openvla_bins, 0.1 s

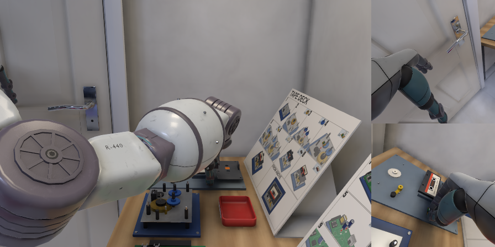R 72 158 887, 1 95 33, 12 -32 94, 0, tips 21 45 153, 24 69 155, 8 54 87. L -549 -58 840, 1 96 27, -31 26 -91, 119, tips 21 13 152, 30 -130 154, 6 -130 154. Camera 1215, -1 -96 -26

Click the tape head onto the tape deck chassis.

128 128 128 128 128 128 0 128 128 128 128 128 128 128 128 127 128 128 128 128 128 128 255 128 128 128 128 128 128 128 128 128
